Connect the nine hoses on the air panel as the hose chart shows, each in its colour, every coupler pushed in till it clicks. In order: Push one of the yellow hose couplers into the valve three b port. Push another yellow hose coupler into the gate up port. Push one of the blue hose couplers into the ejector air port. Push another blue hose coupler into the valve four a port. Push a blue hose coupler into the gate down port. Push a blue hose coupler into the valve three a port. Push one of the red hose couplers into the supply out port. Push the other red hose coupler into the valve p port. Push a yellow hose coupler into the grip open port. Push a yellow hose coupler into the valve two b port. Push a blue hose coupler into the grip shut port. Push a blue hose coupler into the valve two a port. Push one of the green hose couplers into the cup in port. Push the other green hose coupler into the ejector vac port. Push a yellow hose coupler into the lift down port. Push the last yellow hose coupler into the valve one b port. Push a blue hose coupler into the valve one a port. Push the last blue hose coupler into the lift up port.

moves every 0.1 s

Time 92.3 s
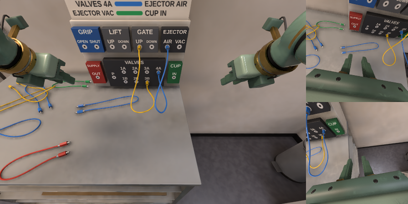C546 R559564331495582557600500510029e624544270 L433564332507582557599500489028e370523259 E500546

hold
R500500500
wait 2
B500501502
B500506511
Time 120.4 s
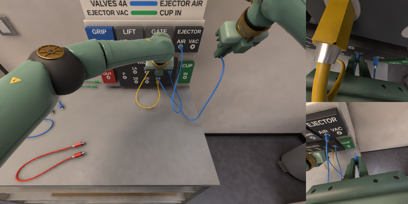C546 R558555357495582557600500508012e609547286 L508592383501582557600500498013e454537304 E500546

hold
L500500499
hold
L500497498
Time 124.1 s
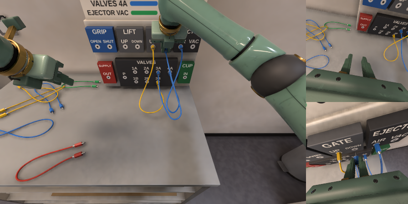C546 R513560378500582558600500499012e566542304 L433564330507582557599500488028e369526259 E500546

R501499503499500500500
R500499504498500500500
R500499505
R500499505
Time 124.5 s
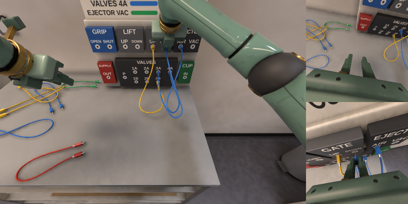C546 R513560380501583556600500499012e564541304 L433564330507582557599500488028e369526259 E500546

R500499505
R500499505
R501499505
R501499506
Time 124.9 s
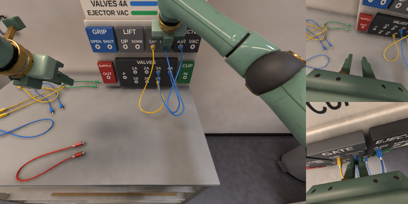C546 R513560383500583555600500499012e562540304 L433564330507582557599500488028e369526259 E500546

R501499507
R501499507
R501499509
hold
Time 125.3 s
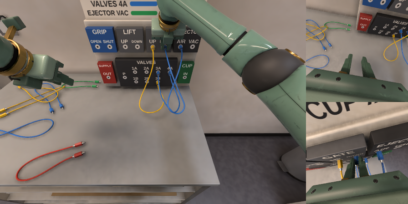C546 R513560385500584555600500499012e559539305 L433564330507582557599500488028e369526260 E500546

hold
R501499504
R501499502
R501499501
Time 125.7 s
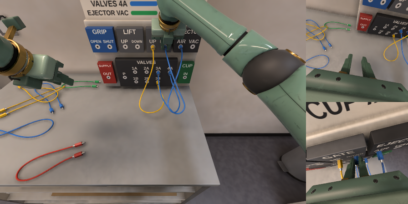C546 R513560384500583555600500499012e560539304 L433564330507582557599500488028e369526259 E500546

hold
hold
R500499500500500500500
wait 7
R500499499500500500516
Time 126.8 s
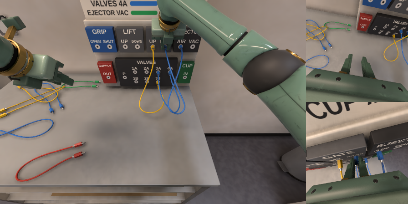C546 R513560384500584555600500499012e560540304 L433564330507582557599500488028e369526259 E500546

hold
hold
hold
R501499499
R502489492501500500500
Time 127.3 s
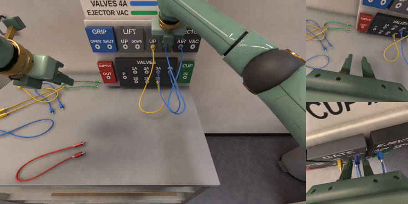C546 R513560384500584555600500499028e560539304 L433564330507582557599500488028e369526259 E500546

R505478482
R512475471
R520479464500499500500
R527490462500498500500
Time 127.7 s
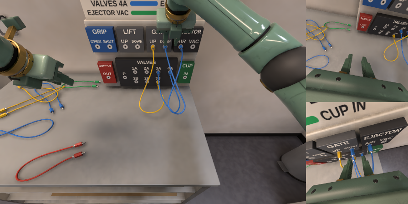C546 R518551372500583556600500500028e571538303 L433564330507582557599500488028e369526259 E500546

R533502462500498500500
R535509462499498500500
R535512463499498499500
R536514463499498499500
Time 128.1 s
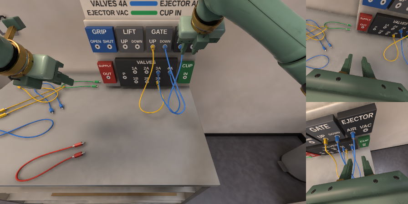C546 R532553356498582558600500503028e592541297 L433564330507582557599500488028e369526259 E500546

R536514463499498500500
R535513464499498500500
R535513465499498500500
R532513467499498500500
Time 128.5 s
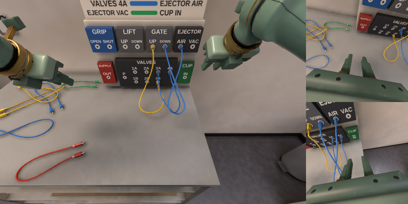C546 R548559341496581558600500506028e611545285 L433564330507582557599500488028e369526259 E500546

R529511470499498499500
R525509475499498499500
R520508479e520505475
R512505487e512506485
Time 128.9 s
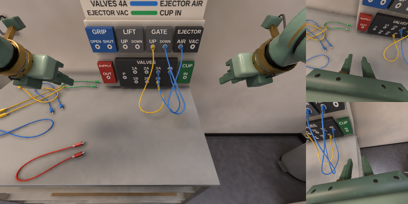C546 R559563330495581558600500509028e623547272 L433564330507582557599500488028e369526259 E500546

hold
hold
R500500500
hold
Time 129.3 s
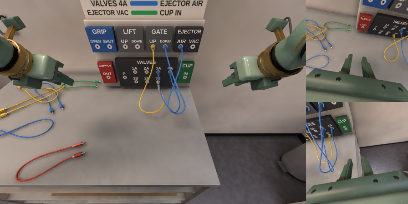C546 R560564328495582557600500509028e624548270 L433564330507582557599500488028e369526259 E500546

B498505500
B494515500
B490525500
B487533500
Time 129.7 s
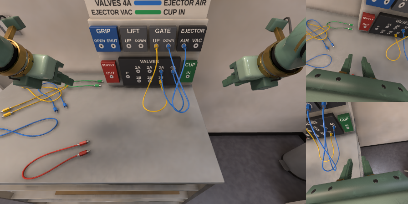C546 R559564328495582557600500509028e621548270 L433564330506582557599500488028e366526258 E500546

B485538500
B485539500
B486536500
B488530500
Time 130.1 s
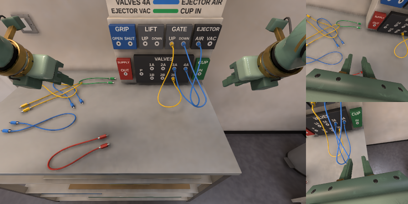C546 R560564329495582557600500509028e622548270 L433564330507582557599500488028e367526259 E500546

B492520500
B496509500
hold
hold
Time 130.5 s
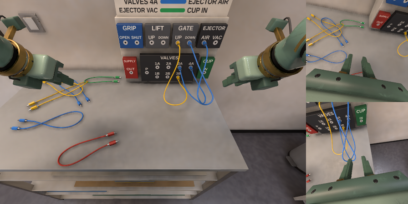C546 R560564328495582557600500509028e624548271 L433564330507582557599500488028e369526259 E500546

hold
hold
hold
hold
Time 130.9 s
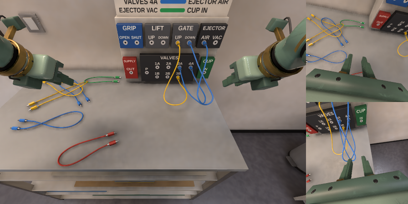C546 R560564329495582557600500509028e624548271 L433564330507582557599500488028e369526259 E500546

L508507496500509500500
L515516493500519500500
L519521491500525500500
L522523489500528500500
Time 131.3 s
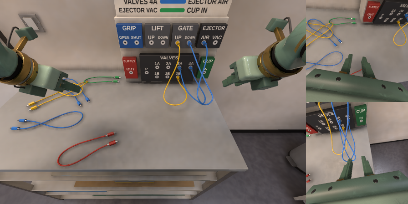C546 R560564329495582557600500509028e624548271 L439570327520582554594500465028e368530258 E500546

L524524488500529500500
L524525487500530500500
L523526486500530500500
L522527486500529500500
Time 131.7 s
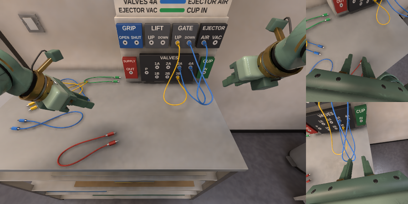C546 R560564328495582557600500509028e624548271 L449581322541582540569501428028e367536258 E500546

L520532488499527500500
L517538490499523500500e504510512
L512538492500516500500e505510511
L506535495501509500500
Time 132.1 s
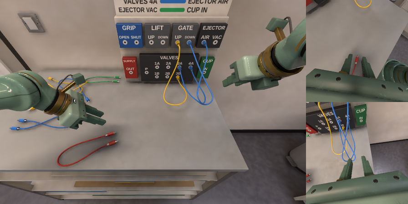C546 R560564328495582557600500509028e624548271 L456595317552582524543500409028e369540263 E500546

L502529497500504500500
L501524498500502500500
L500513499
L500503499
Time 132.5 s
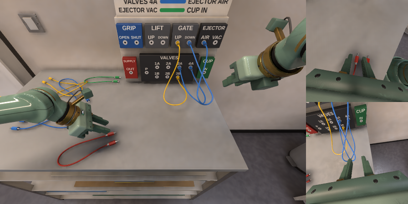C546 R560564328495582557600500509028e624548271 L458607316553582521536500407028e370545265 E500546

hold
hold
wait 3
L499500500
hold
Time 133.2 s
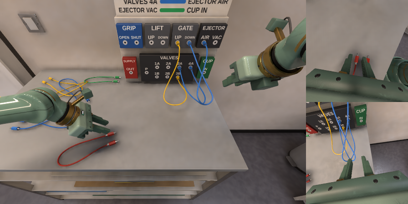C546 R560564328495582557600500509028e624548271 L457607316553582521537500407028e370545265 E500546

hold
hold
L500507498501500498500
L500516497502501495500
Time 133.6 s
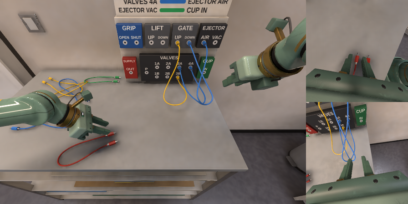C546 R560564328495582557600500509028e624548271 L457610316555581522536500407028e370546264 E500546

L500519497502501495500
L500517498501500497500
L501514499
L501510499
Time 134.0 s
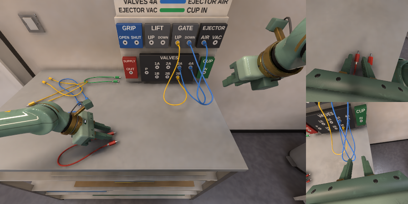C546 R560564328495582557600500509028e624548271 L458617315558578522536500407028e370549263 E500546

L500505499
hold
hold
L500500500500500500472
hold
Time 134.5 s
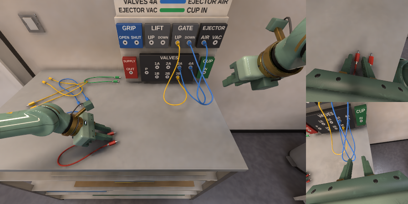C546 R560564328495582557600500509028e624548271 L458618315558578522536500407017e370550264 E500546

hold
hold
L500497500
L500482500
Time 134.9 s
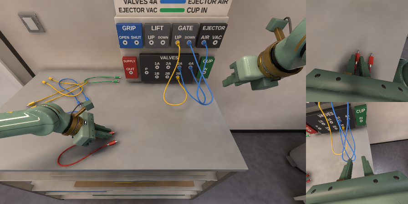C546 R560564328495582557600500509028e624548271 L458617315558578522536500407013e370550264 E500546

L502465502501499499500
L505453506501496499500
L507448510500494498500e501479503
L510447516501491498500
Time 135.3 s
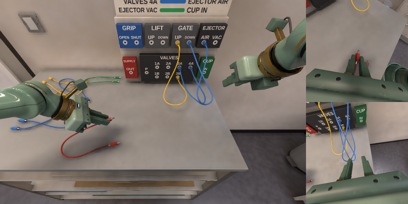C546 R560564328495582557600500509028e624548271 L460596319558577528543500410013e369543263 E500546

L514448522502487497500
L517451527502484497500
L519454531503482496500
L520457534504480496500
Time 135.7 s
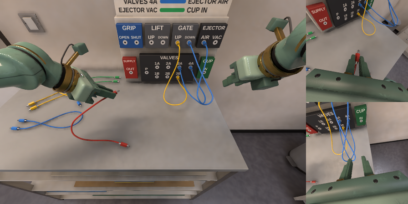C546 R560564328495582557600500509028e624548271 L468575332552573544564500423013e374534271 E500546

L520457536504479496500
L520457536504479496500
L520457535505478497500e532469526
L520457535505478497500e537467523
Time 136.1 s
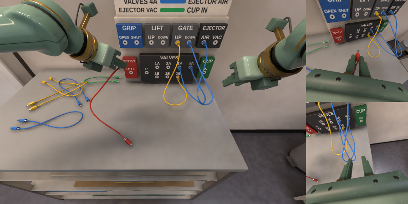C546 R560564329495582557600500509028e624548271 L477556348538568563585500448013e387523283 E500546

L519457535505479497500
L518458535505479498500
L518459534505479499500
L517462530505480499500
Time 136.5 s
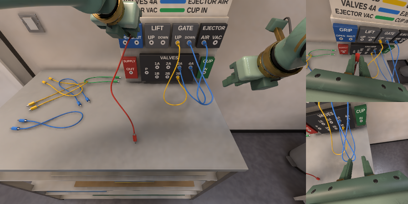C546 R560564328495582557600500509028e624548271 L485538363518562576597500477013e407509291 E500546

L515465527505482499500
L512469524505485500500
L509476519504488500500
L505486510502492500500
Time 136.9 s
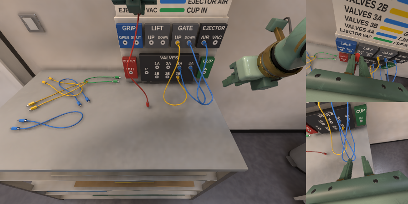C546 R560564328495582557600500509028e623548271 L491526372502558582600500498013e425502293 E500546

L501496503
hold
hold
hold
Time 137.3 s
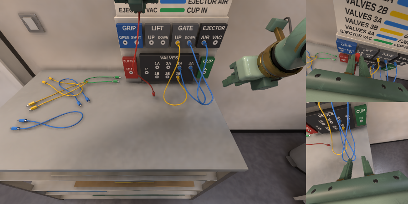C546 R560564328495582557600500509028e624548271 L491526373500558582600500500013e427502293 E500546

hold
hold
L499500499
hold
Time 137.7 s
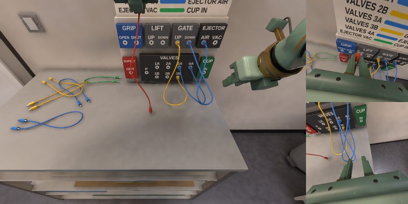C546 R560564328495582557600500509028e624548271 L491526373500558582600500499013e427502293 E500546

hold
hold
hold
hold
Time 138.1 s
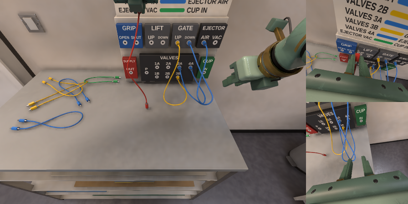C546 R560564328495582557600500509028e624548271 L491526373500558582600500499013e427502293 E500546

hold
hold
hold
hold
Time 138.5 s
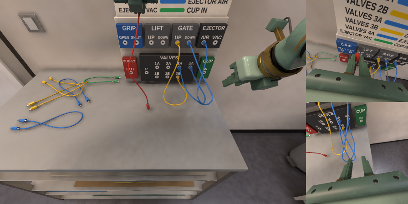C546 R560564328495582557600500509028e624548271 L491526373500558582600500499013e427502293 E500546

hold
hold
L500502499
L500504499
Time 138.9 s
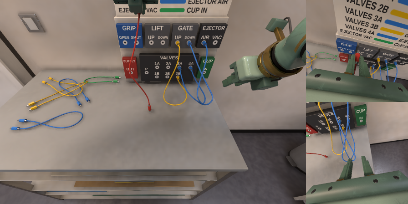C546 R560564329495582557600500509028e624548271 L491527373500558582600500499013e427502293 E500546

L500505500
L500505500
L500506499
L500505499
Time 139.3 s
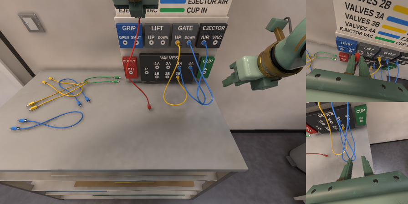C546 R560564328495582557600500509028e624548271 L491530373500558582600500499013e426503294 E500546

L500504499
L500504499
L499504499
L499504500
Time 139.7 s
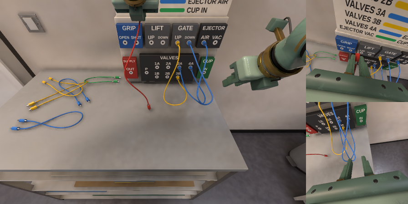C546 R560564328495582557600500509028e624548271 L491532373500558582600500499013e426504294 E500546

L500504500
L500504499
L500504499
L500504499
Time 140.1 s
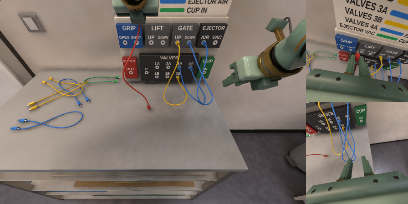C546 R560564329495582557600500509028e624548271 L491534373500558582600500499013e426504295 E500546

L500503499
Le500497498
hold
hold
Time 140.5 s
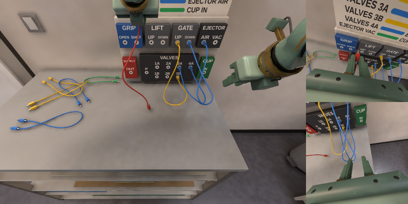C546 R560564328495582557600500509028e624548271 L491534373500558582600500499013e426504294 E500546

hold
hold
L499498500
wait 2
L500499499
hold
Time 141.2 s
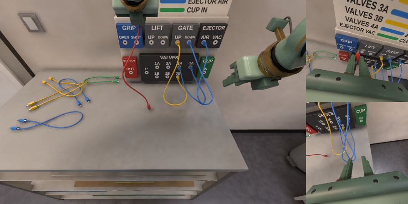C546 R560564328495582557600500509028e624548271 L490534373500558582600500499013e426504294 E500546

hold
L499511487499500500500
L498523474498499500500
L497530466497499500500
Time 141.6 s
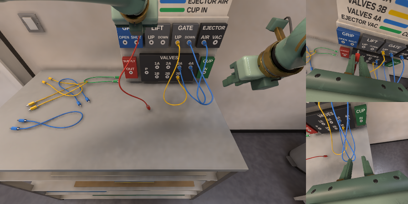C546 R560564328495582557600500509028e624548271 L490540366500559581600500500013e423504294 E500546

L497535462496498500500
L496538461495498500500
L495539461495498500500
L491541463495498500500
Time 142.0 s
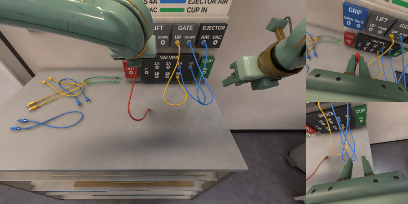C546 R560564328495582557600500509028e624548271 L488557349498564577600500503013e420504293 E500546

L486542467494498500500
L480543472494497500500
L474543476494497500500
L469542482494497500500
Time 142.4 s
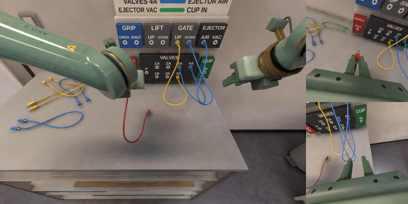C546 R560564328495582557600500509028e624548271 L478576337495570571600500506013e414508294 E500546

L465541488494497499500
L462539494494497499500
L459537498494496500500e468524492
L458536499494496500500e469522489
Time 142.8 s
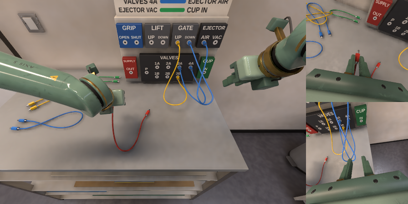C546 R560564328495582557600500509028e624548270 L461593335492576565599500511013e401519292 E500546

L460535500494497499500e468524486
L463532500495497499500e473522486
L466528500496498500500e475523485
L471524500496498500500e475527484
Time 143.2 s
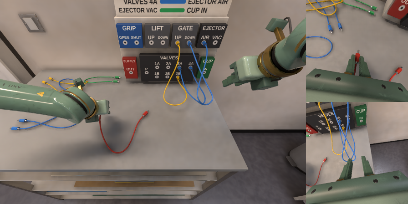C546 R560564329495582557600500509028e624548271 L445607336491581558599500515013e388530286 E500546

L476519500497498499500e483518487
L486511500e491509492
Le498503498
hold
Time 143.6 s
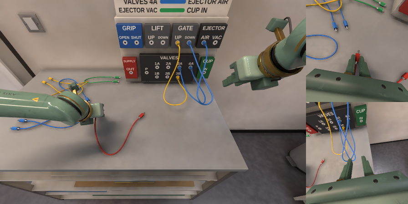C546 R560564328495582557600500509028e624548271 L440611336491582557599500516013e383535282 E500546

hold
L502481501
L505462503501500500500
L511451507502501501500
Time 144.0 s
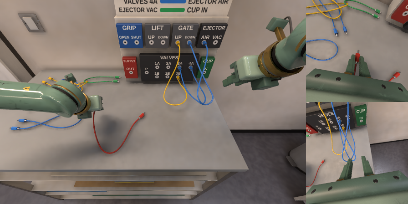C546 R560564328495582557600500509028e624548271 L441600337491581558599500516013e383531281 E500546

L517449511503502501500
L522448516504502501500e517470506
L526449519505502501500e523468509
L530451522506503501500
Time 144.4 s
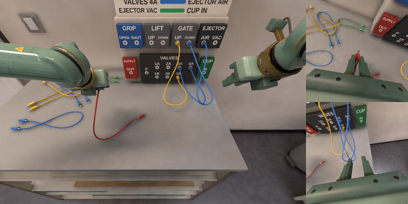C546 R560564329495582557600500509028e624548271 L452578345492577563599500513013e390518284 E500546

L531454523507503501500
L532455524507503500500
L533455523507504500500
L532455523507504500500
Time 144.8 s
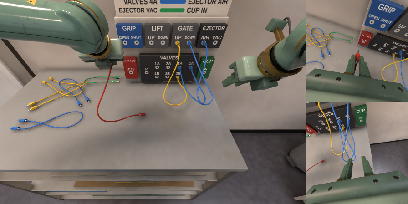C546 R560564329495582557600500509028e624548271 L464561354494571570600500508013e402509288 E500546

L532455523507504500500
L533455523507503501500
L532456523507503501500
L530458522507503500500
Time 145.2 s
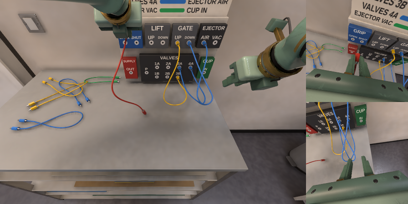C546 R560564329495582557600500509028e623548271 L481539366497564577600501503013e415503291 E500546

L527462519507503499500
L522468516506503500500
L518474513505502500500
L510484508
